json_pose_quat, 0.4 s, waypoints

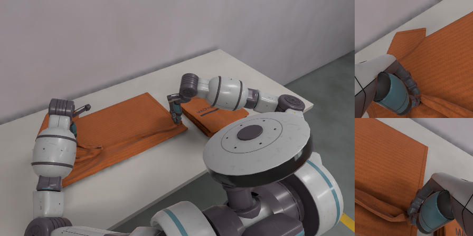R 784 -163 837, -26 2 -97, 96 -7 -26, 0, tips 21 55 150, 31 66 153, 6 67 153. L 839 340 845, -24 -8 -97, -93 -26 26, 0, tips 23 -53 151, 31 -70 155, 6 -66 152. Base. Camera -144 377 1792, 65 -38 -66, -47 -88 4
{"right": {"position": [0.784, -0.163, 0.837], "rotation": [0.095, -0.726, -0.675, 0.088], "gripper": 0.000, "thumb": [0.021, 0.055, 0.150], "index": [0.031, 0.066, 0.153], "middle": [0.006, 0.067, 0.153]}, "left": {"position": [0.839, 0.340, 0.845], "rotation": [0.107, 0.791, -0.598, -0.073], "gripper": 0.000, "thumb": [0.023, -0.053, 0.151], "index": [0.031, -0.070, 0.155], "middle": [0.006, -0.066, 0.152]}, "base": [0.000, 0.000, 0.000]}

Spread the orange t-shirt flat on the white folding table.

{"right": {"position": [0.778, -0.169, 0.837], "rotation": [0.096, -0.728, -0.672, 0.092], "thumb": [0.024, 0.069, 0.144], "index": [0.029, 0.054, 0.148], "middle": [0.006, 0.063, 0.151]}, "left": {"position": [0.835, 0.334, 0.845], "rotation": [0.107, 0.789, -0.601, -0.074], "thumb": [0.025, -0.072, 0.143], "index": [0.029, -0.055, 0.148], "middle": [0.006, -0.062, 0.151]}, "base": [0.005, 0.000, 0.008]}
